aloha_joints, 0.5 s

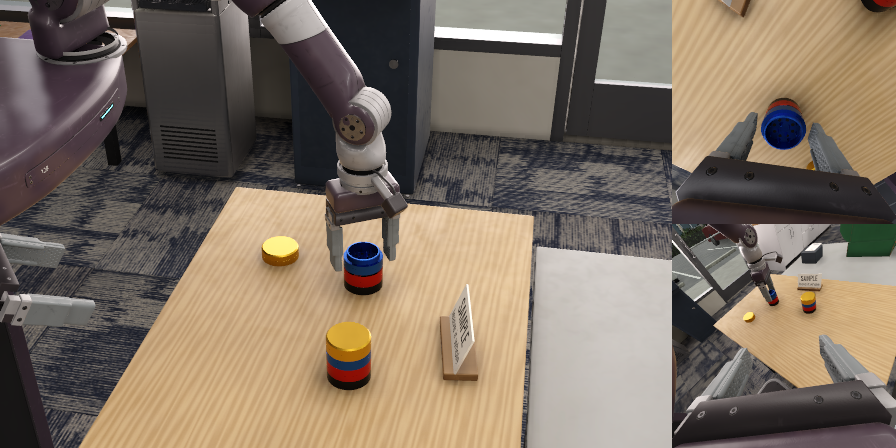R joints 75 40 15 143 67 52 -11, 242 -242 222, 58 65 -50, 69 -71 -12, 94. L joints -9 40 63 39 0 38 130, 500 117 54, 1 0 -100, -86 -51 -1, 72. Torso joints 854. Base. Camera 729 -942 807, -21 81 -54, 97 24 -2
[-0.160, 0.696, 1.105, 0.672, -0.003, 0.661, 2.273, 0.76, 1.311, 0.693, 0.268, 2.488, 1.173, 0.905, -0.191, 1.00, 0.854, 0.000, 0.000, 0.000]

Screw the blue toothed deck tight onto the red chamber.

[-0.160, 0.691, 1.128, 0.644, -0.003, 0.674, 2.914, 0.18, 1.311, 0.702, 0.257, 2.493, 1.176, 0.903, -0.195, 1.00, 0.855, 0.000, 0.000, 0.000]
